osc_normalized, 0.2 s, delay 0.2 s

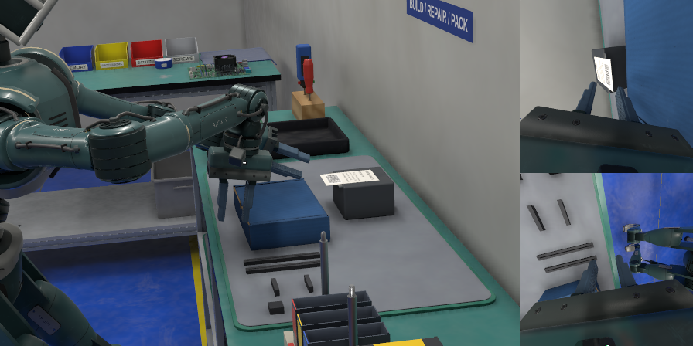R 444 -243 123, -18 -1 -98, -98 -4 18, 33. L 612 25 118, 91 -5 -41, -37 34 -87, 35. Base. Camera 347 -1727 684, 10 95 -31, 99 -12 -6

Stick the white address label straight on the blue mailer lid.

[0.000, 0.000, 0.000, 0.000, 0.000, 0.000, 0.40, 0.022, -0.018, -0.006, -0.158, 0.013, 0.089, 0.36, 0.000, 0.000, 0.000]
